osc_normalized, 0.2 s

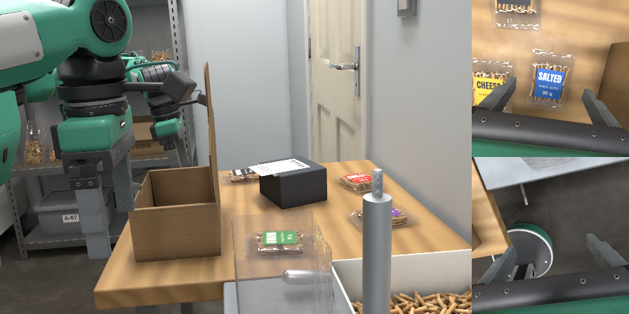R 460 -350 956, 0 0 -100, 0 -100 0, 110. L 471 223 845, 16 -1 -99, -4 -100 1, 104. Base. Camera 596 -817 1146, 0 96 -26, 100 -2 -7

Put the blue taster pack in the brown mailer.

[0.000, 0.000, 0.000, 0.000, 0.000, 0.000, -1.00, -0.007, -0.002, -0.166, 0.000, 0.000, 0.000, -0.89, 0.000, 0.000, 0.000]
